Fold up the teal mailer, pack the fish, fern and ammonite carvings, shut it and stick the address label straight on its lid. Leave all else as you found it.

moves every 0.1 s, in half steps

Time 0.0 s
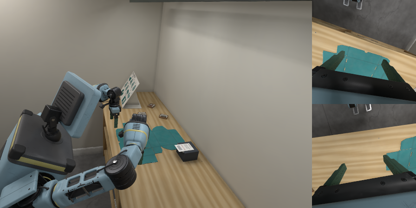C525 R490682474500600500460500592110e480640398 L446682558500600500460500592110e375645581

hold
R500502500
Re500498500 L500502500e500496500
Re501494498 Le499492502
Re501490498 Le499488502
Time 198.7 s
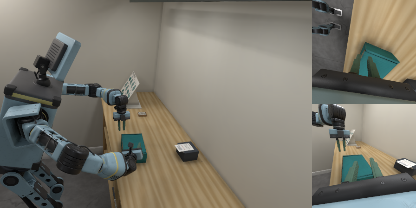C525 R489686509512505599595470490034e432641412 L459700565506599487593499537020e397652621

R542496537527520553500 L490496550491488498500
R544494538527520553500
R543498536527520553500
R544498534527520553500
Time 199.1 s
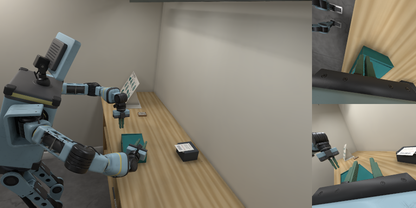C525 R499685517529492595594518473034e436646419 L458699571508598484591500542005e393652627

R543498536527520553500
R544498538527520553500
R543500536527520553500e516514532
R543500536527518553500
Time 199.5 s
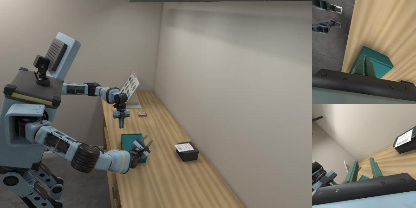C525 R507684525544488589578555468034e440650426 L458699572508598484591500542005e393652627

R543500536527518553500
R543500536527520553500
R543502533527520553500
R543504536527520553500
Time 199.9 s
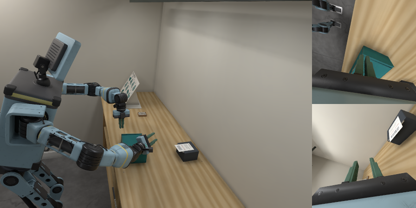C525 R518685533562493578540588476034e442654433 L458699571508598484591500542005e393652627

R543504536527520553500
R542504534527520553500e515496547
R542504534527520553500e517484551
R539504532524518551500
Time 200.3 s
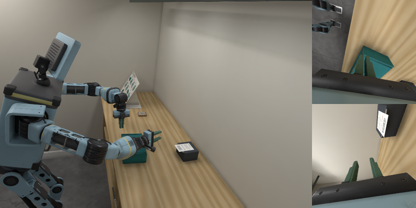C525 R526686541573505569500600492034e446654443 L458699571508598484591500542005e393652627

R523506520516512532500
R508500506506504512500
hold
hold
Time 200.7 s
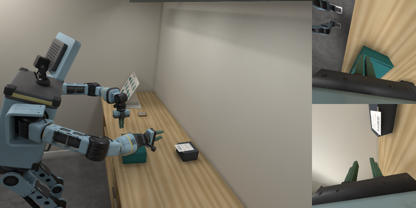C525 R528686543574510567490599497034e447652446 L458699571508598484591500542005e393652627

hold
hold
B501498500
B505493501
B511486502
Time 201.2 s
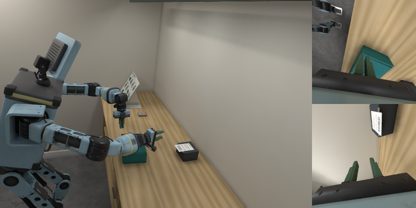C525 R529685542574509567490599497034e448652446 L459699571508598484591499542005e394652626

B517479504
B521474505
B524470505
B526467505
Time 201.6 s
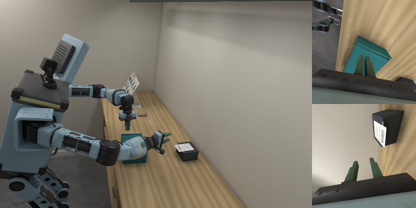C525 R540686538573510568490599497034e460652440 L470699565508598484590500543005e404653620

B527466505
B525468505
B523471505
B519476504
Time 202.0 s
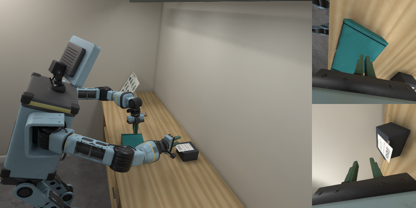C525 R557686530572510569490599497034e476652433 L486699557508598484589500545005e418653611

B514482503
B509489502
hold
hold
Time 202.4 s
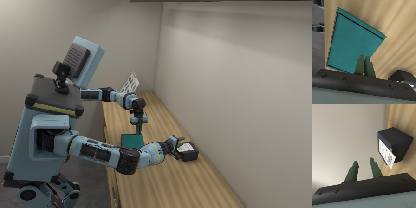C525 R561686529571510569490599497034e483652430 L490699555508598484589500545005e423652608

hold
hold
hold
hold
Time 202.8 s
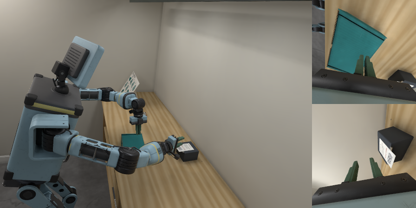C525 R561686529571510569490599497034e482652430 L490699555508598484589500545005e423652608

hold
hold
R486528504
R474558510
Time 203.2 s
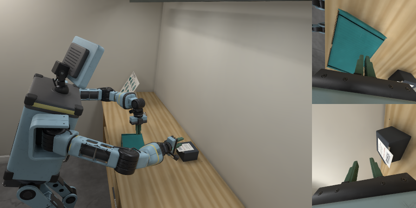C525 R559690530571510569490599497034e482653430 L490699555508598484589500545005e423652608

R469574513
R469568513e493540515
R469570513e493538518
R470564511
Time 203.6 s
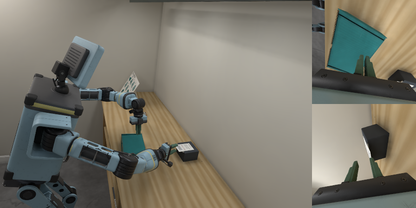C525 R553703532571509569490599497034e481663433 L490699555508598484589499545005e423652608

R482542506500502500500
hold
R500500500
hold
hold
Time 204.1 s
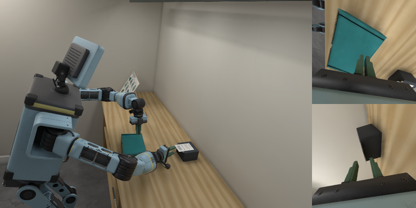C525 R551708533572509569490599497034e480666434 L490699555508598484589500545005e423653608

R513502513
R525502523 L499500502
R530502530
R528502528500500500486 L499500502500500503500
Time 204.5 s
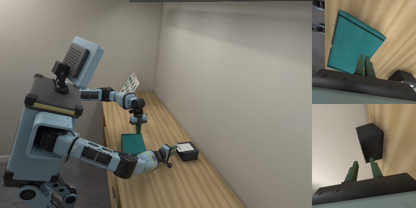C525 R555708537572509569490599497034e480668440 L490699556508598484589500545005e423653608

R521502522
R512502510
R505500504
hold
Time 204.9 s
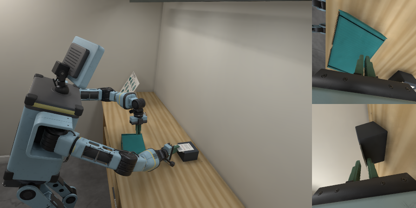C525 R558708540572509569490599497020e480669445 L489699556507599485589501545005e423652608

hold
R501500498500500500480
hold
hold
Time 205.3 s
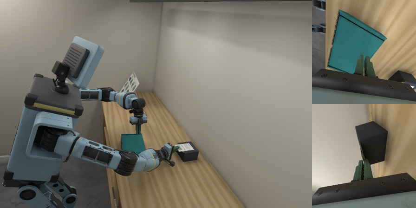C525 R558708540572509569490599497004e480669445 L489699556507599485589501545005e423652608

hold
hold
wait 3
R500496500
R496472499e509472489
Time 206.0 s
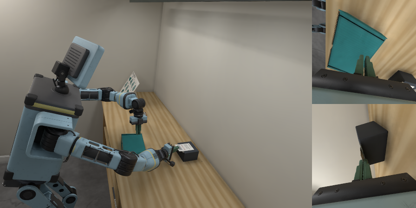C525 R558708540572509569490600497000e480669445 L489699555507599485589501545005e423652608

R491444498
R483434496
R474440497
R459454500500502500500
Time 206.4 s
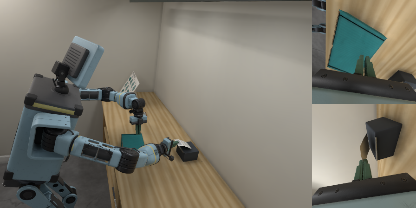C525 R555698539572509569490599497000e482659439 L489699555507599485589501545005e423652608

R442468499e506462474
R422486498499504502500
R407494496499504502500
R400502498500504500500e500498484
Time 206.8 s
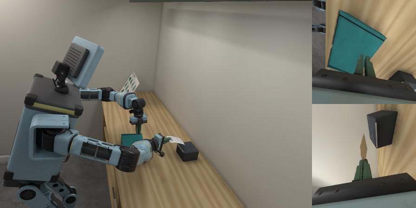C525 R539692539574511567489599496000e483654433 L489699556507599484589501545005e423652608

R400502498500506500500e498502493
R400502498502506501500e498506499
R402498500502504501500e497510503
R400506498499504502500e500518510
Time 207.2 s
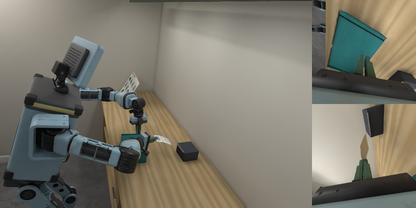C525 R520692538576511564488599497000e483655432 L489699556507599484589500545005e423652608

R402498500500504500500e499518517
R400502498502504501500e498524524
R400498498502506501500e496528533
R402502497e494534539
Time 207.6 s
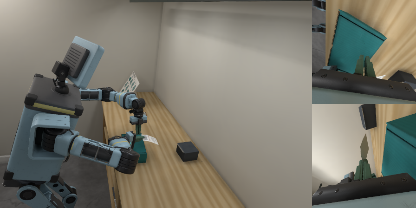C525 R496693537578512561487599497000e482659437 L489699555507599485589501545005e423652608

R402500500500504500500e492536548
R402502500500506500500e488540555
R408502499500506500500e484540557
R442502499
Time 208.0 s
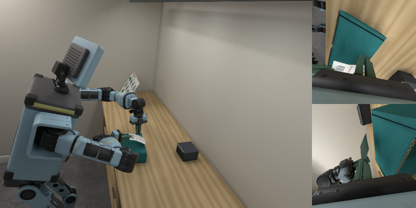C525 R475693537580512558487599497000e480667448 L489699556507599485589500545005e423652608

R480502499
hold
hold
hold
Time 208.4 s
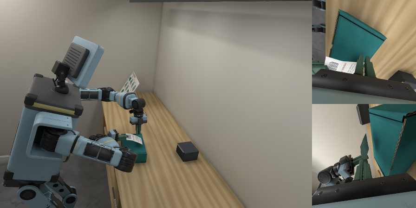C525 R472693537581512558487599497000e479669450 L490699555507599485589501545005e423652608

hold
hold
R501524498
R500548497 L502502494500500500495
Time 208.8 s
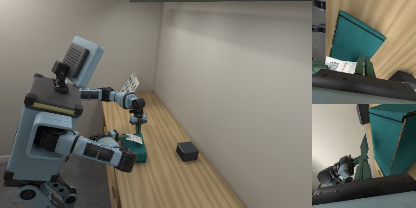C525 R472695537581512558487599497000e479670449 L489699555507599485589501545005e423652608

R500560497e490528500 L508510465
R500554497e490524502 L512516435
R500538497 L514520423
R500518500 L513524431
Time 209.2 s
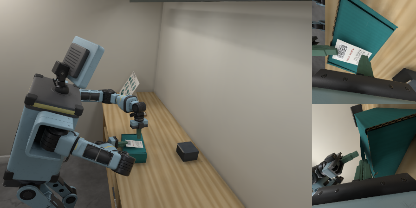C525 R472706536581512558487599497000e477675449 L492702544507599485589501545000e428654600

R499506502 L508532455
L504540483
L500538497
L500530500
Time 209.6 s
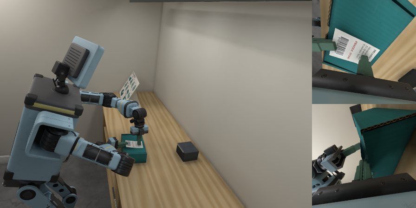C525 R472706536581512558487599497000e477676449 L493709538507599485589501545000e429657595

L500522500
L500522500500502500500
R500500500
hold
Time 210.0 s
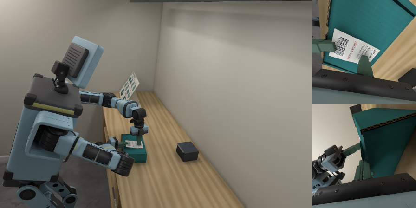C525 R472706536581512558487599497000e477675449 L493709538508598485590500544000e429658595

hold
R500496500500500500510 L500516500
R500492500 L500512500
R500494500499500502500
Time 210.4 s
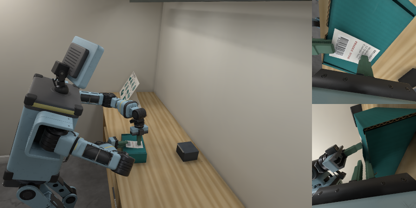C525 R472705536581512558487599498010e477675449 L493709538508599485590500544000e429658595

R498496499
R489498491
R476498482e492520488 L500510500
R463498472e482540475 L496496499
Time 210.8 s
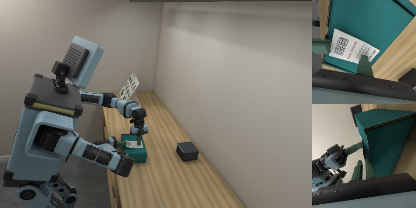C525 R470705535581513558486599497010e476677448 L493709538508599485590500544000e429658595

R455494466500500500540e473552467 L488484498
R463486472500500500540e478538474 L464482494
R477482484501500498540e486522483 L441494490
R486480491501500498530e490512490 L454518493
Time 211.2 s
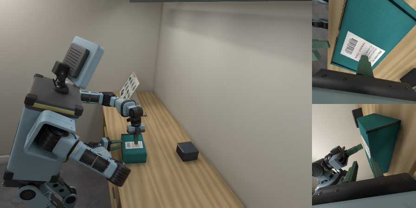C525 R462703529580513558486599497037e472685443 L488706537508598485590500544000e427658600

R488480493e492512491 L484530497
R489480491e492512494 L501522498
R489480491e492512494 L501510498
R489480491e491514492 L498496499
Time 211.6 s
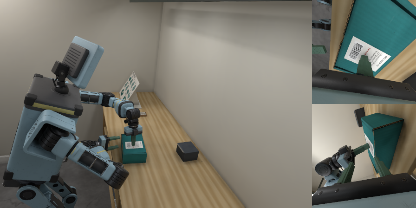C525 R459698527580512558487599497060e470687441 L483709537508598485590500544000e426659600

R492480491e489512494 L490482497
R494488495e494506498 L465480492
Re497502500 L442494489
L455518492
